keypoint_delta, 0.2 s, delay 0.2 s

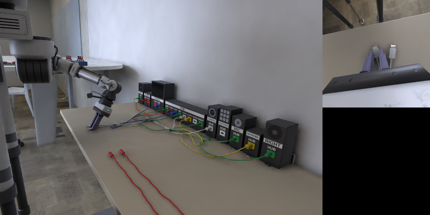R -323 362 957, -41 87 -29, -59 0 81, 16. Base. Camera 380, 1 25 97, 100 -4 0

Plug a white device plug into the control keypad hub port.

R503462499491499512509499487 B500500500
